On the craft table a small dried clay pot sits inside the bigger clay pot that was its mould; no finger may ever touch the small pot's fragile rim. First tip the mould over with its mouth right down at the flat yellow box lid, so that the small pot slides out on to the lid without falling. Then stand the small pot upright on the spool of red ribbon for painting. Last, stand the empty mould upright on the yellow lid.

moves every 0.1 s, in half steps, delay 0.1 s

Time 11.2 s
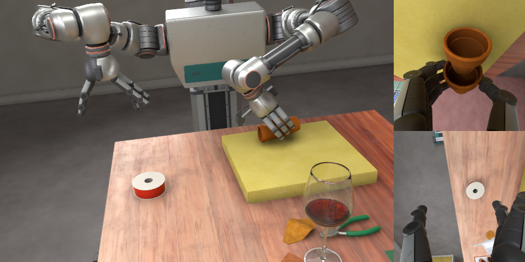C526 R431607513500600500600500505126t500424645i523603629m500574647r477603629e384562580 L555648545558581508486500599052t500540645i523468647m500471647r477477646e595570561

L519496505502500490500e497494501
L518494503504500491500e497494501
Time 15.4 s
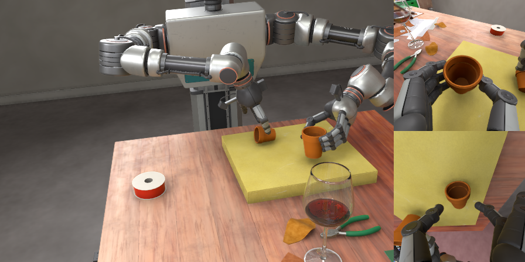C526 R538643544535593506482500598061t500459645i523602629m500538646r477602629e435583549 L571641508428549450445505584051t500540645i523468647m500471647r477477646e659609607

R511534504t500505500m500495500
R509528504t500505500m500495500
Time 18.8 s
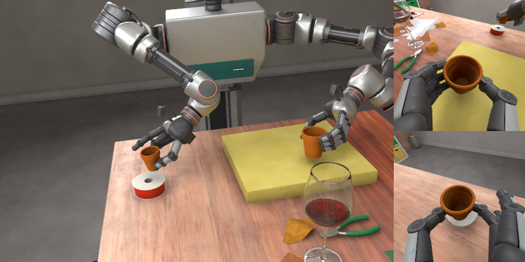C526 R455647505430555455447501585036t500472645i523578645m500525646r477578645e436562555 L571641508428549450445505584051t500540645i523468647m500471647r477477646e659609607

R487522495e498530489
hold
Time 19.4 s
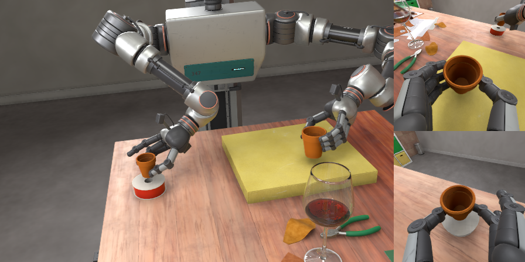C526 R453651504427550453445500584036t500472645i523578645m500525646r477578645e436567553 L571641508428548450445505584051t500540645i523468647m500471647r477477646e659609607

R497524497497500503500
R498514499
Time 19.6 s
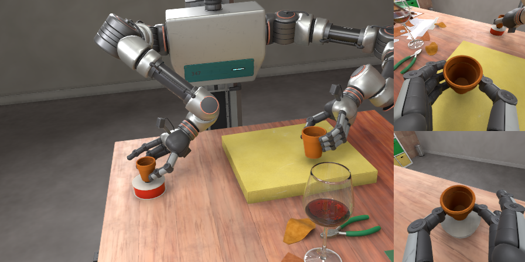C526 R452654504427548452445500584036t500472645i523578645m500525646r477578645e437569552 L571641508428549450445505584051t500540645i523468647m500471647r477477646e659609607

R499506502500500500500
hold
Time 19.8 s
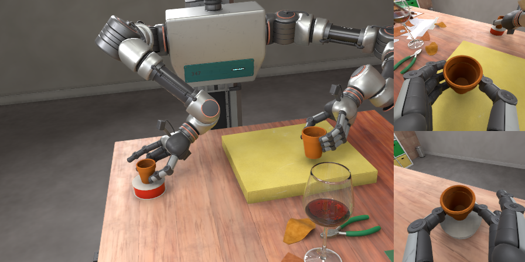C526 R452655504426547452445501584036t500472645i523578645m500525646r477578645e438571551 L571641508428549450445505584051t500540645i523468647m500471647r477477646e659609607

hold
hold
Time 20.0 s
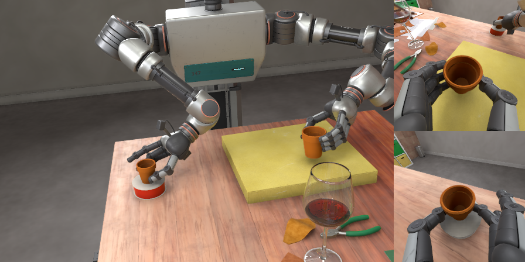C526 R452655504427548452445501584036t500472645i523578645m500525646r477578645e437571551 L571641508428549450445505584051t500540645i523468647m500471647r477477646e659609607

R500502500t500508498m500488497
Rt500499500m500499500
Rm500501500
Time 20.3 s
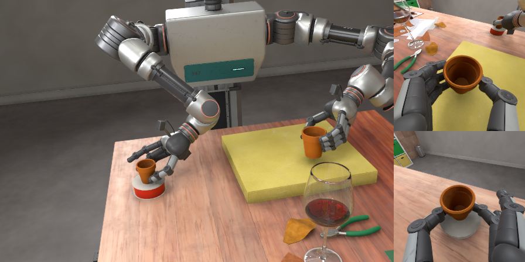C526 R452655504427548452445500584037t500471645i523578645m500526646r477578645e437571551 L571641508428548450445505584051t500540645i523468647m500471647r477477646e659609607

R500502500t500499500m500501500
Rt500498500m500502500
Rt500497500m500502500
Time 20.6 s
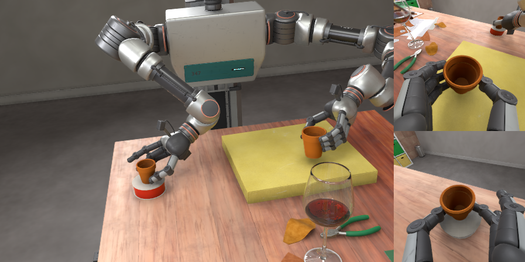C526 R452656504427548452445500584040t500470645i523578645m500527647r477578645e438571551 L571641508428549450445505584051t500540645i523468647m500471647r477477646e659609607

Rt500491500i500510495m500509500r500510495
R502500501t500487500i500514492m500514500r500514492
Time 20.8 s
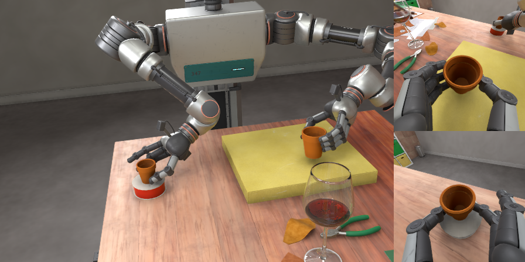C526 R452656504427548452445500584042t500469645i523578645m500528647r477578645e438571551 L571641508428549450445505584051t500540645i523468647m500471647r477477646e659609607

R512498509t500483500i500518489m500518500r500517489
R525494518t500481500i500515489m500519500r500515489
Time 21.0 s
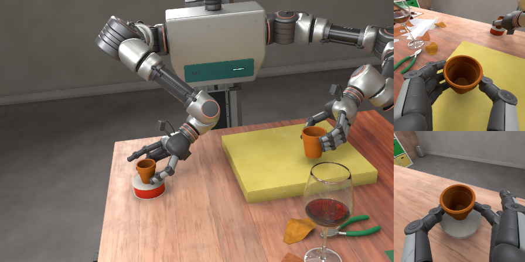C526 R452656504427548452445500584054t500463645i523585642m500535647r477585642e438571551 L571641508428549450445505584051t500540645i523468647m500471647r477477646e659609607

R544486530t500480500i500511491m500519500r500511492
R557478536t500482500i500507494m500517500r500507495
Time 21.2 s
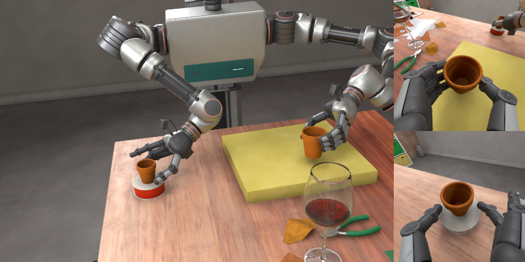C526 R454656505427548452445500584069t500456645i523593637m500543647r477592637e439571551 L571641508428549450445505584051t500540645i523468647m500471647r477477646e659609607

R561470538r500504497
R557460536 L500502500
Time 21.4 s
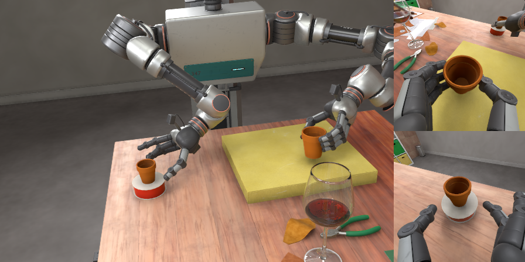C526 R461653510427548452445500584097t500442645i523600631m500557647r477601631e443570551 L571641508428549450445505584051t500540645i523468647m500471647r477477646e659609607

R549452533r500501499 L498514499499500502500
R544448530 L496528499
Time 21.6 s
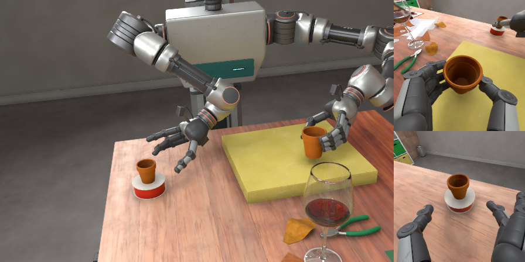C526 R466650513427548452445500584106t500438645i523602630m500562647r477602630e447568552 L571641508428549450445505584051t500540645i523468647m500471647r477477646e659609607

R538450525 L498526499
R527456519 L500516500i500512498m500514496r500511496
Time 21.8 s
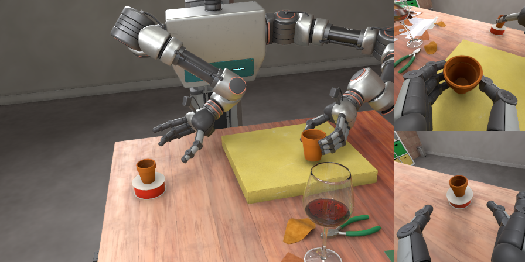C526 R471645516427548452445501584108t500437645i523602629m500562647r477601630e450564553 L570643508428548450445505584051t500540645i523468647m500471647r477477646e658611606

R515474510 L500508500
hold
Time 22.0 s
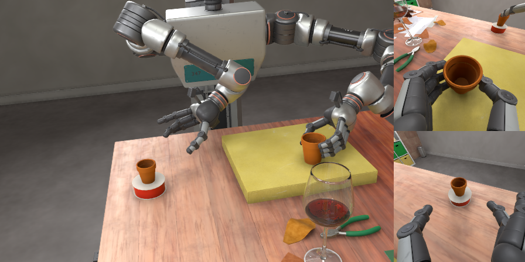C526 R476638519427548452445500584109t500436645i523602629m500563647r477601630e451561554 L570646508428548450445505584051t500540645i523468647m500471646r477477646e658612606

hold
hold
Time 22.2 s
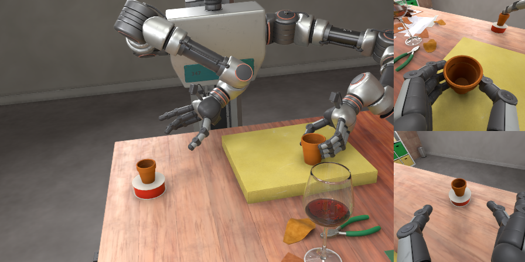C526 R476637520427548452445500584109t500436645i523602629m500563647r477601630e452561555 L570647508428548450445505584051t500541645i523468647m500472646r477477646e658612606

hold
hold
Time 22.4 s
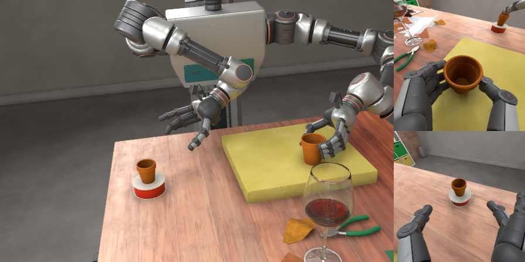C526 R476637520427548452445500584109t500436645i523602629m500563647r477601630e452561555 L570647508428548450445505584051t500541645i523468647m500472646r477477646e658612606

Lt500489499i500506499m500507498r500505499
L498502499t500499500i500501500m500501500r500501500
Lt500501500i500499500m500499500r500499500
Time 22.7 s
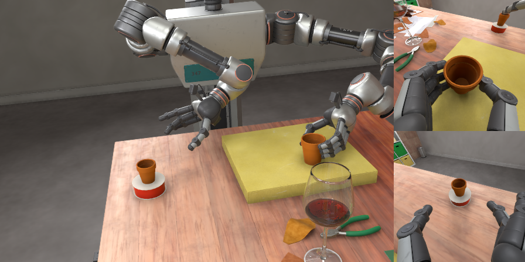C526 R476637520427548452445500584109t500436645i523602629m500563647r477601630e452561555 L570647508428548450445505584052t500541645i523468647m500472646r477477646e658612606

Lt500501500i500498500m500498500r500498500
Lt500501500i500497500m500498500r500498500
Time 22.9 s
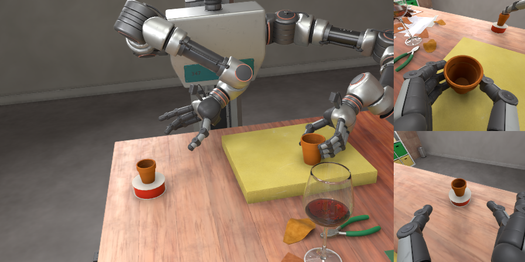C526 R476637520427548452445500584109t500436645i523602629m500563647r477601630e452561555 L570647508428548450445505584055t500543645i523467647m500470646r477476646e658612606

Lt500502500i500497500m500497500r500497500
Lt500509500i500490500m500488500r500487500
L504500501t500513500i500485500m500482500r500477500
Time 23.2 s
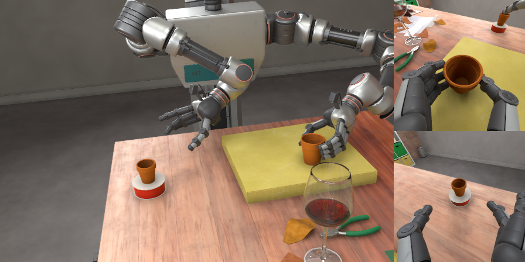C526 R476637520427548452445500584109t500436645i523602629m500563647r477601630e452561555 L570647508428548450445505584057t500543645i523465647m500469646r477474646e658612606

L514498509t500517500i500482500m500479500r500474500
L525494518t500518500i500482500m500480500r500476500
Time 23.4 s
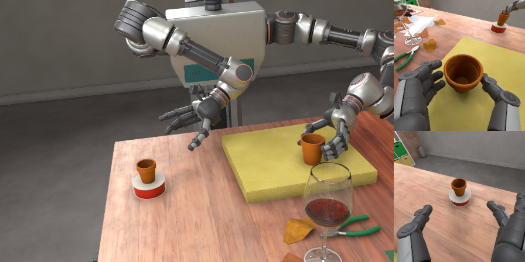C526 R476637520427548452445500584109t500436645i523602629m500563647r477601630e452561555 L570647508428548450445505584071t500549645i523458647m500460647r477464647e658612607

L543488529t500520500i500483500m500481500r500482500e521488542
L556480538t500513500i500486499m500485500r500484500e526484557
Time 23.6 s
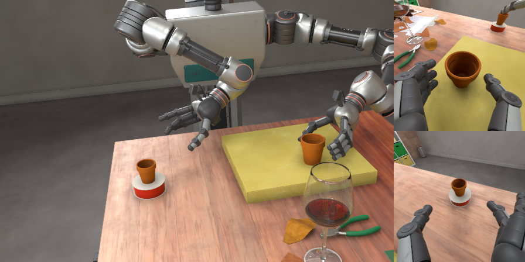C526 R476637520427548452445500584109t500436645i523602629m500563647r477601630e452561555 L573646510428548450445505584094t500559645i523447647m500447647r477448647e660612609

L557468541i500491499e525476559
L554460539t500503499i500495499
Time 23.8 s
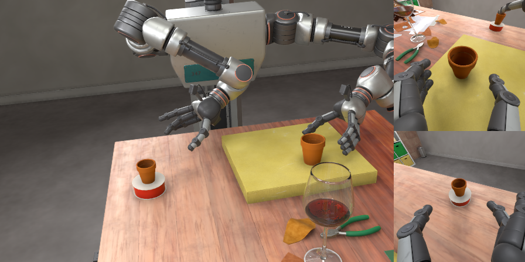C526 R476637520427548452445500584109t500436645i523602629m500563647r477601630e452561555 L581643515428548450445505583119t500571645i523435647m500435647r477436647e662610615

L549452535t500500499
L544448530t500498500
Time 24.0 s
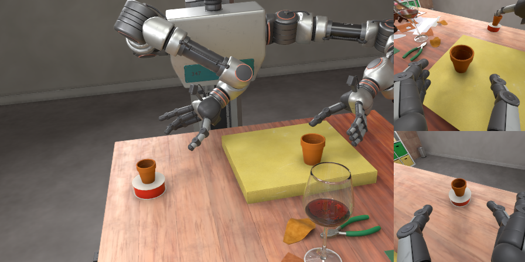C526 R476637520427548452445500584109t500436645i523602629m500563647r477601630e452561555 L586639520428548450445505583121t500571645i523433647m500432647r477433647e665607622

L538450525
L527456519t500499500
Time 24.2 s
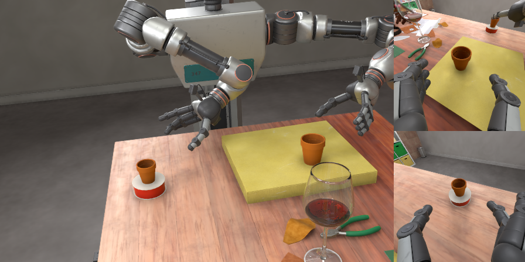C526 R476637520427548452445500584109t500436645i523602629m500563647r477601630e452561555 L591633523428548450445505583120t500570645i523432646m500432647r477432647e666605627

L514474509
hold
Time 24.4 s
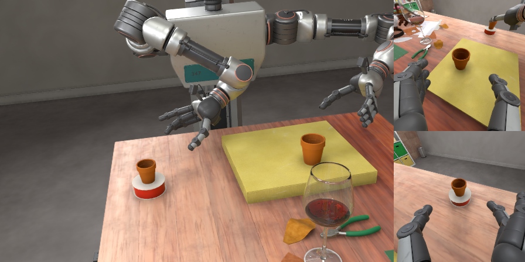C526 R476637520427548452445500584109t500436645i523602629m500563647r477601630e452561555 L594628525428548450445505583120t500570645i523432646m500432647r477432647e667603630

L501500498
hold
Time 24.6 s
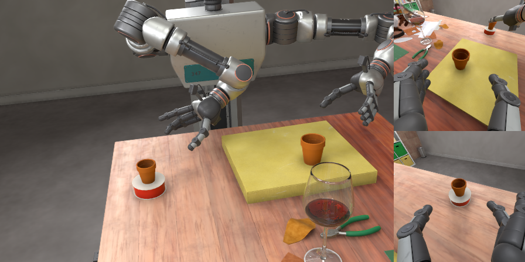C526 R476637520427548452445500584109t500436645i523602629m500563647r477601630e452561555 L594628525428548450445505584119t500569645i523432646m500432647r477432647e667603631

hold
hold
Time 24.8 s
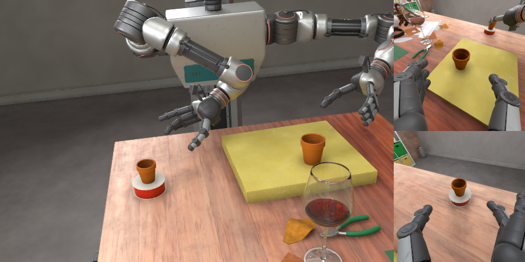C526 R476637520427548452445500584109t500436645i523602629m500563647r477601630e452561555 L594628524428548450445505584119t500569645i523432646m500432647r477432647e667603631

hold
hold
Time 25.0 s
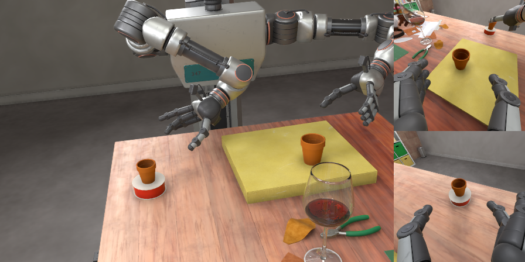C526 R476637520427548452445500584109t500436645i523602629m500563647r477601630e452561555 L594628525428548450445505584119t500569645i523432646m500432647r477432647e667603631

hold
hold
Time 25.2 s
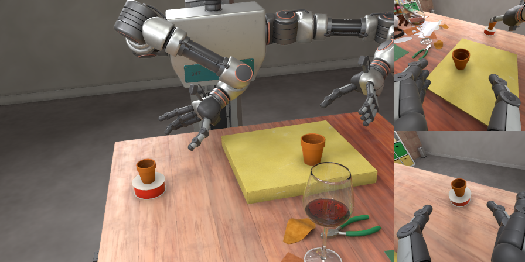C526 R476637520427548452445500584109t500436645i523602629m500563647r477601630e452561555 L594628524428548450445505584119t500569645i523432646m500432647r477432647e667603631

hold
hold
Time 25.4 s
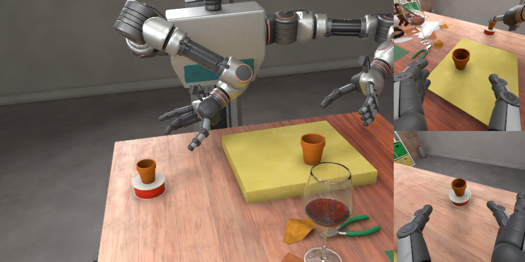C526 R476637520427548452445500584109t500436645i523602629m500563647r477601630e452561555 L594628525428548450445505584119t500569645i523432646m500432647r477432647e667603631

done
